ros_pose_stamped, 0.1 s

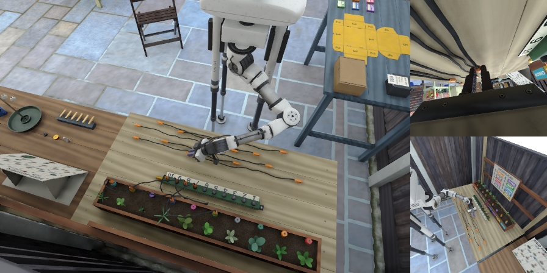R 648 -145 38, 1 -71 -70, 99 -7 9, 12. Base. Camera 1146 114 1151, -48 -16 -86, -29 96 -2
pose: {position: {x: 0.6477, y: -0.1447, z: 0.0379}, orientation: {x: 0.687, y: 0.616, z: -0.252, w: 0.291}}
gripper: {position: 0.0118}
base: {forward: 0.0000, left: 0.0000, turn_left: 0.000}

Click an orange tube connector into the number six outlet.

pose: {position: {x: 0.6485, y: -0.1437, z: 0.0582}, orientation: {x: 0.737, y: 0.582, z: -0.207, w: 0.274}}
gripper: {position: 0.0005}
base: {forward: 0.0001, left: 0.0001, turn_left: 0.000}
